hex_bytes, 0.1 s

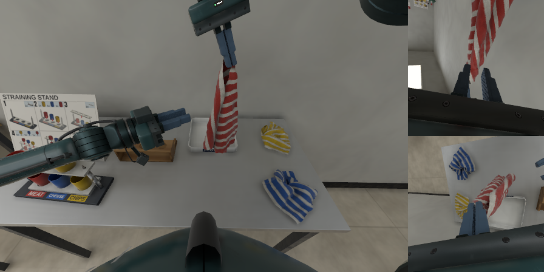R 62 116 385, 36 93 -9, -93 34 -15, 2. L -55 237 333, 87 0 48, -48 0 87, 21. Base. Head 0 43. Camera 578, 0 68 73, 100 0 0

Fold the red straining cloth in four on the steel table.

82380181878889688EF6F7F67F67FF8278037FFCEA800800800800800
